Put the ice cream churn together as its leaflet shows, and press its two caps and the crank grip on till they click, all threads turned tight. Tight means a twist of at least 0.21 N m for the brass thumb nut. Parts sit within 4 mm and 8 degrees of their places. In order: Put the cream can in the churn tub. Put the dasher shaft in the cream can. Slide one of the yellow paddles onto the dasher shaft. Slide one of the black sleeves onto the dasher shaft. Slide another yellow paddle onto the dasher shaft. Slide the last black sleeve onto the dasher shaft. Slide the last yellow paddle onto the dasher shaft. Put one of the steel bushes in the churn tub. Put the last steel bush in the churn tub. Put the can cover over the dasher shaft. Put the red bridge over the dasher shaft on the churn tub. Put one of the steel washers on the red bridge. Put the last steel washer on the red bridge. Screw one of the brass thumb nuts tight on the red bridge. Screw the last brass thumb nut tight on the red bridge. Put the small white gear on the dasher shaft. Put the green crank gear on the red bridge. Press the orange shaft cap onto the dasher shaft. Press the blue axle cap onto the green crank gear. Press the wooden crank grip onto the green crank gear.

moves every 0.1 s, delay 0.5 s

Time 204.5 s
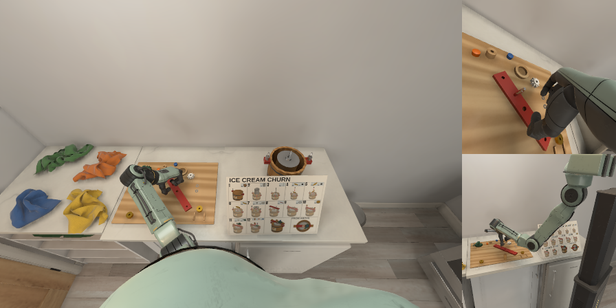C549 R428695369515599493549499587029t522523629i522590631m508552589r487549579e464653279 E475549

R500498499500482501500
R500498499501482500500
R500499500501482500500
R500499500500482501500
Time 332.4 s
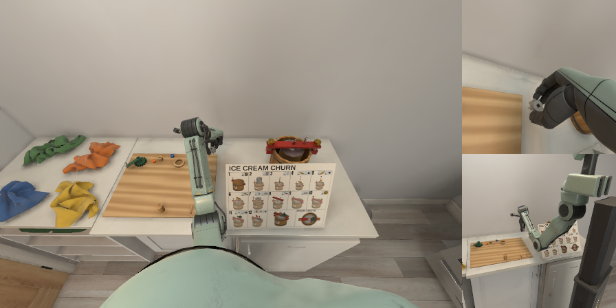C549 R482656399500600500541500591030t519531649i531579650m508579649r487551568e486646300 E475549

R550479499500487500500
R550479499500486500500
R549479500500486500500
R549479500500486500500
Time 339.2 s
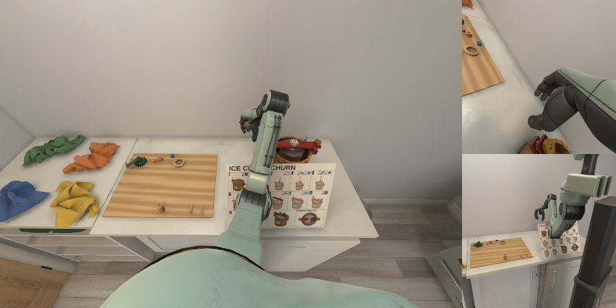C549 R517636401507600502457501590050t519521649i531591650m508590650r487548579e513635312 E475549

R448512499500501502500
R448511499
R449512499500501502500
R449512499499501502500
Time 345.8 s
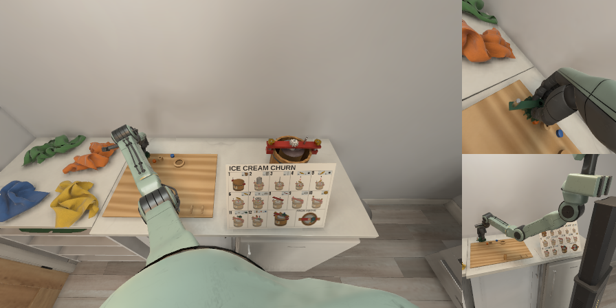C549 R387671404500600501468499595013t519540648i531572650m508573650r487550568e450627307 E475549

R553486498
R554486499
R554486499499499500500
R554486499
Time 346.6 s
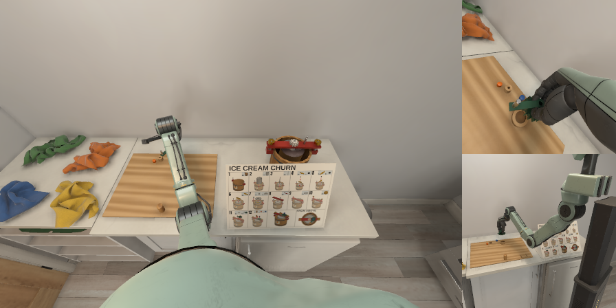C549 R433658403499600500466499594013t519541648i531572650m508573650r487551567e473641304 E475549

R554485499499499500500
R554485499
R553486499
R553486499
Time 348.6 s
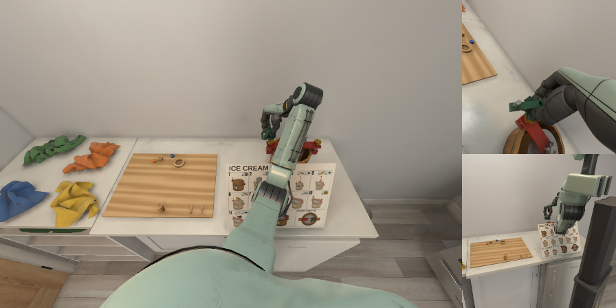C549 R550628400500600500460500592013t519541648i530571649m508573650r487551567e534623314 E475549

R545493498
R535501499501499499500
R519508500
R506512500
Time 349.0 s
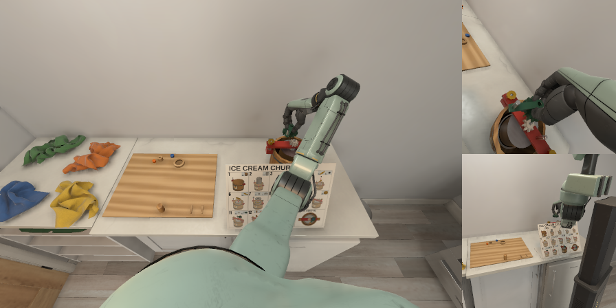C549 R573622399500600499459500591013t519541648i530571649m508573650r487551567e548610315 E475549

R499510500
R498503500
Rt503517495m500491496
hold
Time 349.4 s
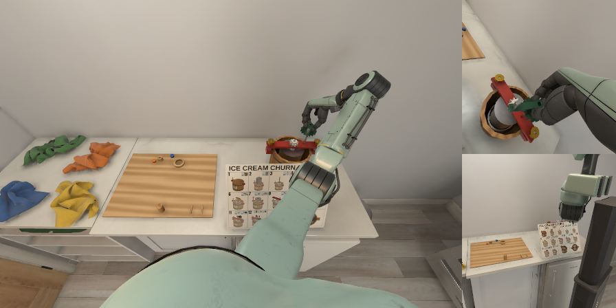C549 R588621399500600500458500591013t519541648i530571649m508573650r487551567e556601314 E475549

hold
hold
hold
hold
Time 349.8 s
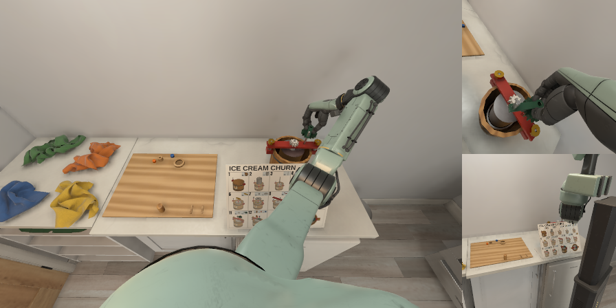C549 R589624399500600500458500591013t519540648i530571649m508573650r487551567e556603313 E475549

hold
hold
R499499499
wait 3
R501504499501502503500
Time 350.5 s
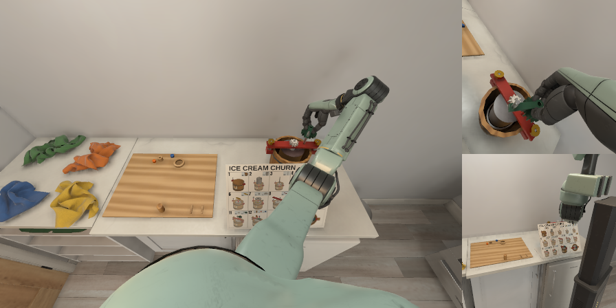C549 R588624399500600500458500591013t519540648i530571649m508573649r487551567e556603313 E475549

R501509498501503504500
R501512498501502503500
R500511499
R500512500
R499512500
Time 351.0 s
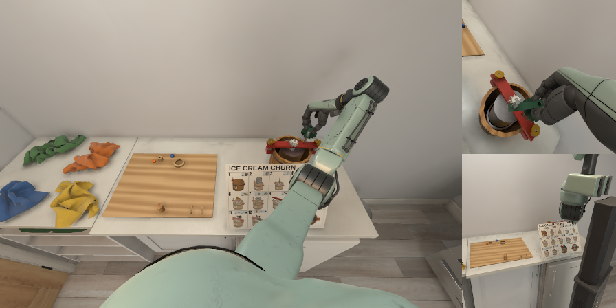C549 R588624399500600501459500591013t519540648i531571649m508573649r487551567e556604313 E475549

R499512499
R500511499
R500510499
R500508500
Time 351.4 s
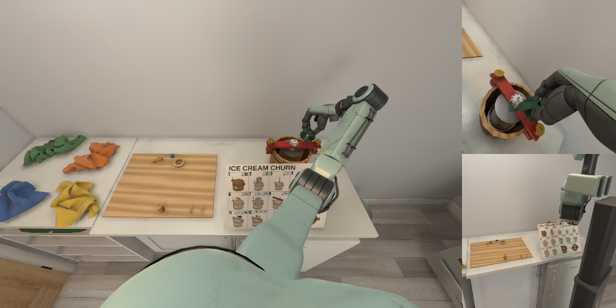C549 R588629398496600502461497592013t519540648i530571649m508573649r487551567e555607311 E475549

R500507500
R500505499
R499503499
hold
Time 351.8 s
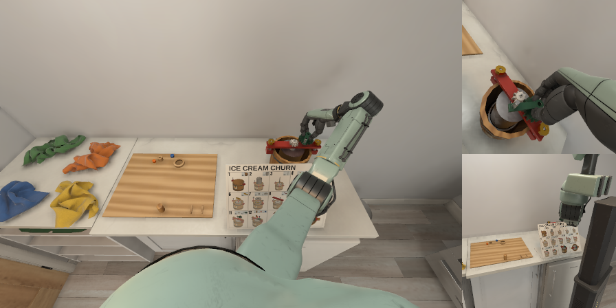C549 R588635398496600502461497592013t519540648i531571649m508573649r487551567e555609310 E475549

hold
hold
R500502500
R500506500
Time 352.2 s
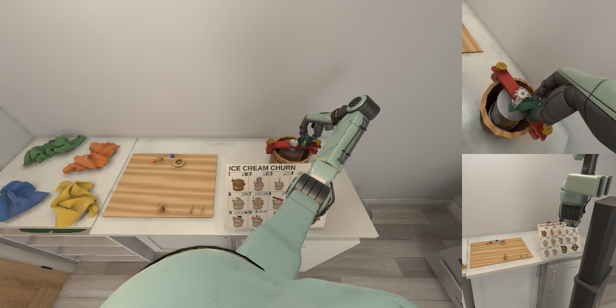C549 R588638398496600502461497592013t519540648i531571649m508573649r487551567e554611310 E475549

hold
hold
hold
hold
hold
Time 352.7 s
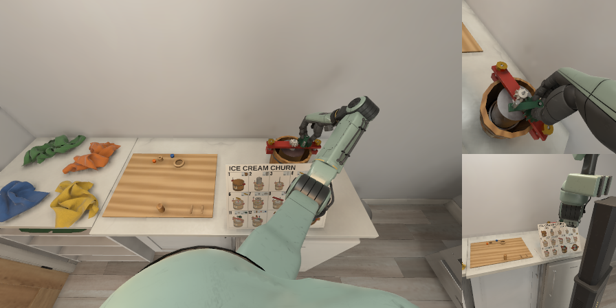C549 R588639398496600502461497592013t519540648i531571649m508573649r487551567e554611310 E475549

hold
Rt501509498i499495499m500496498
Rt499500500i500499500m500499500
R500499499t500499500i500501500m500501500
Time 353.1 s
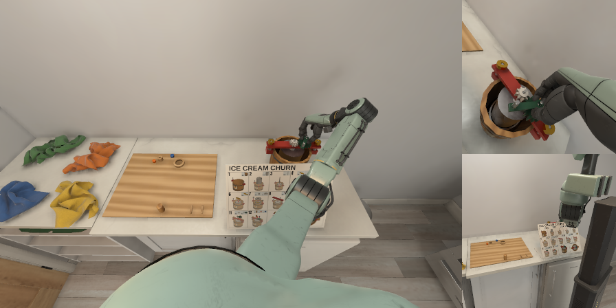C549 R588640398496600502461497592013t519540649i531571649m508573649r487551567e554611309 E475549

hold
Rt500500499i500501500m500501500
R500497500t500499500i500501500m500501500
R499487500t500495500i500505500m500505500r500500501
R495477501t501490500i499510499m500510499r500498506
R480475504t501489500i500511500m500510500r500497508
R464478508499501500500t501493500i500507500m500506500r500497508
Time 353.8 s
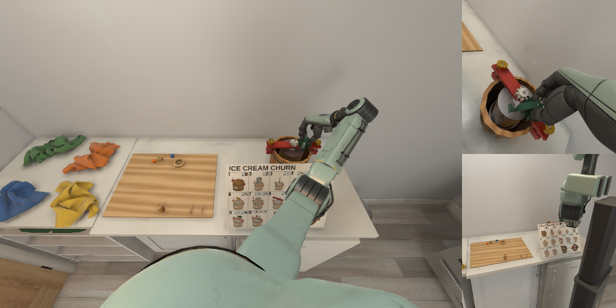C549 R588640398496600502461497592017t519538649i531574650m508575650r487551567e554611309 E475549

R453487510498501500500r500499506
R449494512r500500504
R447498512498500501500
R448498512
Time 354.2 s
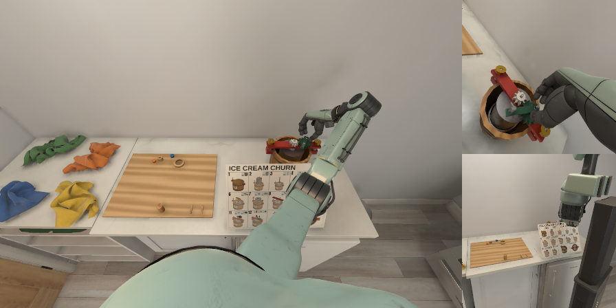C549 R585632399496600502461497592036t519529649i530583649m508584649r487549573e553610311 E475549

R449498512498500501500r500500501
R448498511
R447499511
R447500510499500500500t500501500
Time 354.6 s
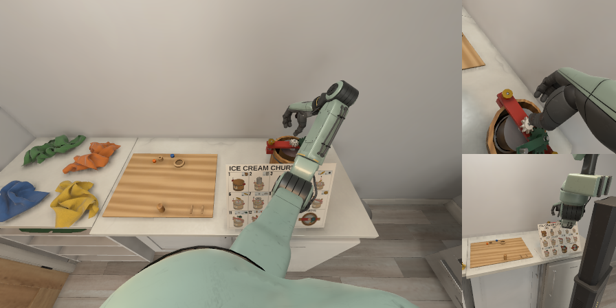C549 R563628404496600500462499593041t520526649i531586650m508586650r487548579e543615315 E475549

R447501508
R447503507499500501500
R447506505
R447506504499500500500
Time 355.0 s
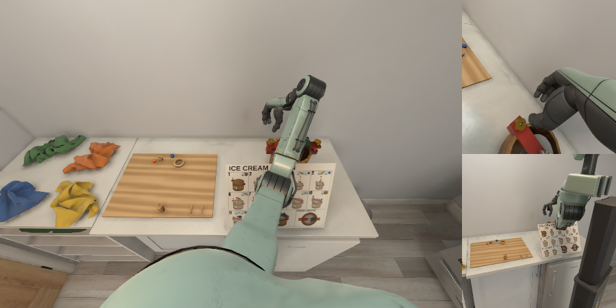C549 R540627409496600498463500593041t520526649i531586650m508586650r487548580e530619319 E475549

R447508502
R447510500
R448512499500501499500
R449512498
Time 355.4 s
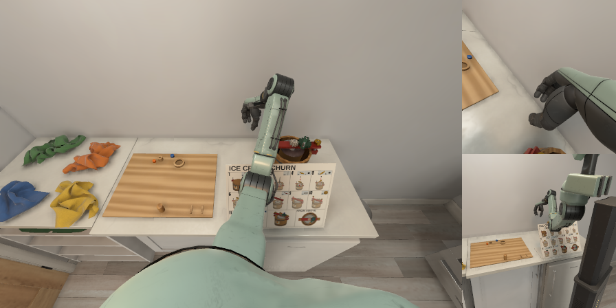C549 R517629412495600496463502593040t520527649i531586650m508586650r487548580e517622321 E475549

R449513496
R448514496500500500500
R449515497
R449516497500500499500
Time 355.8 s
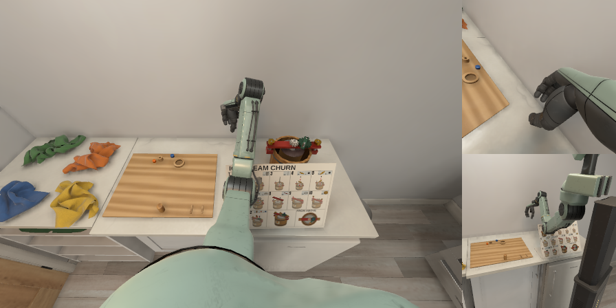C549 R494633412497600496464503593040t520527649i531586650m508586650r487548580e504627320 E475549

R449517496
R449517496
R450517496501501500500
R451519497
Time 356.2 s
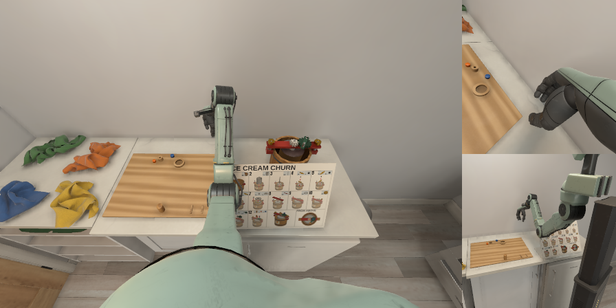C549 R471639411497600495464503593040t520527649i531586650m508586650r487548580e492631317 E475549

R450520497501500500500
R450520497
R451521496502500499500
R452522497
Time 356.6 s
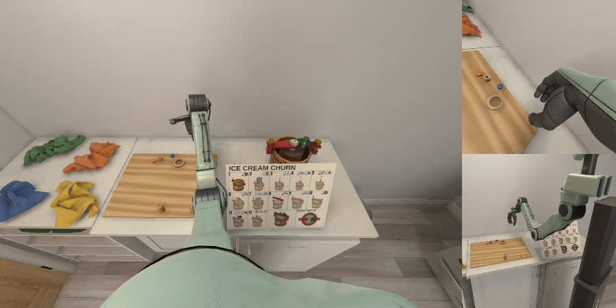C549 R449647409498600495465504594040t520527649i531586650m508586650r487548580e480633314 E475549

R452522497502501500500
R452521497
R452522497502500500500
R453522497
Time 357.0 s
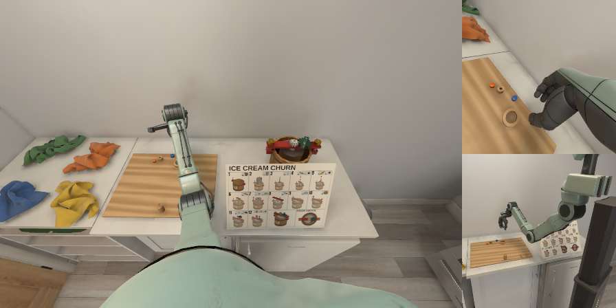C549 R427656408499600496465503594040t520527649i531586650m508586650r487548580e470634310 E475549

R460523498502500500500
R470523498
R484519499
R496515500
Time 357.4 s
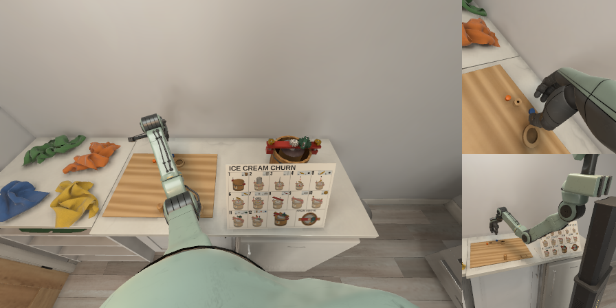C549 R406666407500600498466502594040t520527649i531586650m508586650r487548580e459631308 E475549

R501509501501500501500
hold
R501500500
hold
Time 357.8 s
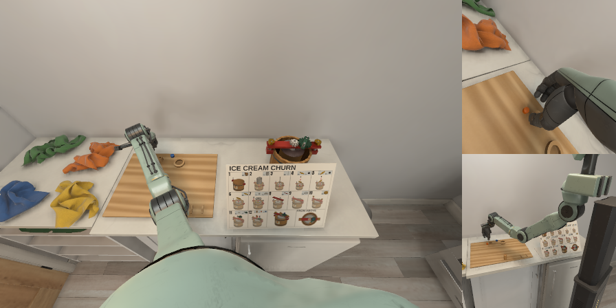C549 R392676406501600499466501594040t520527649i531586650m508586650r487548580e453628308 E475549

hold
hold
hold
hold
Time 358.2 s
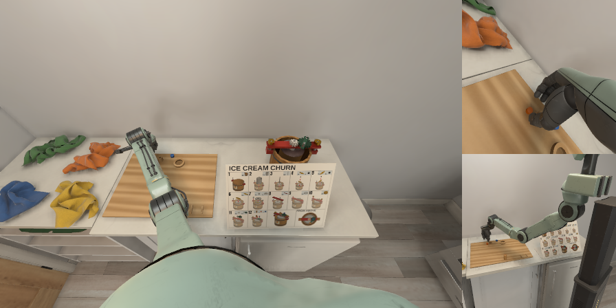C549 R392678406500600500466500594040t520527649i531586650m508586650r487548580e453629307 E475549

hold
R500500501
hold
R501500500
hold
R500501500t500501500i500499500m500499500
R500506500t500505500i500496500m500496500
R500511500m500496500
